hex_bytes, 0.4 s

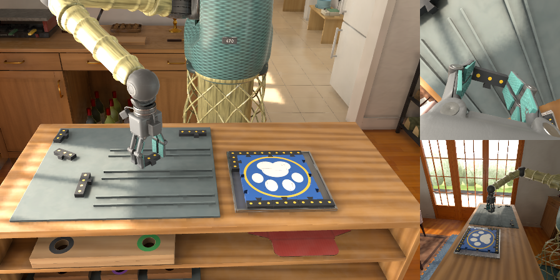R -170 645 926, 0 100 0, 67 0 74, 69. Base. Camera 725, 1 53 85, 100 -2 0

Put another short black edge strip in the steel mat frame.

44EAFC7F28137FB51075B800800800
